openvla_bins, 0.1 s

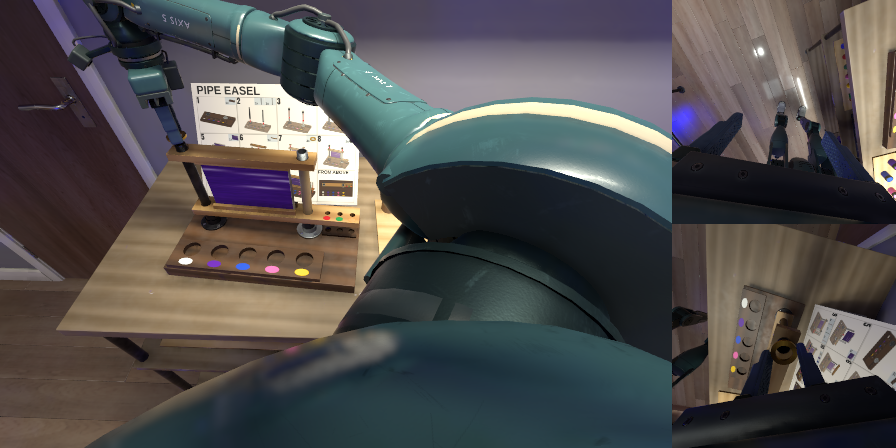R -302 -174 560, 0 67 74, -40 -68 61, 34. L -388 189 161, 0 67 75, 56 -62 55, 110. Base. Head -56 48. Camera 582, 0 -67 -74

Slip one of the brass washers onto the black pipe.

128 129 129 128 127 129 0 128 128 128 128 128 128 255 128 128 128 128 128
